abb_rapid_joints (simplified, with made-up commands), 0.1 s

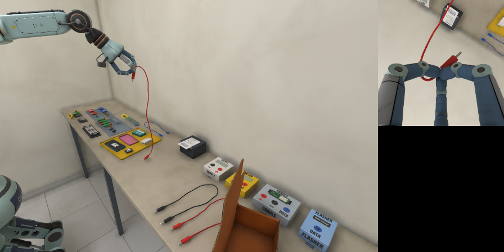R joints 16 10 65 6 54 -109, 616 -155 496, 66 -14 -74, 3 99 -16, 1, tips 0 -10 132, 5 3 129, -8 5 132. Torso joints 243. Base. Camera 338 -976 629, 52 74 -43, 82 -57 1
MoveAbsJ [16.4,10.0,65.0,6.3,53.7,-108.8], v10, fine, tool0;
g_MoveTo 0.7;
Set_thumb [0.0,-9.5,132.2];
Set_index [5.0,3.0,129.3];
Set_middle [-8.1,5.4,132.4];
Set_torso [242.7];
Set_base [0.0,0.0,0.0];

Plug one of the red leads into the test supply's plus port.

MoveAbsJ [16.5,8.5,63.4,6.6,51.2,-116.1], v300, fine, tool0;
g_MoveTo 0.5;
Set_thumb [0.0,-4.2,128.2];
Set_index [1.0,1.0,126.8];
Set_middle [-0.4,0.3,126.8];
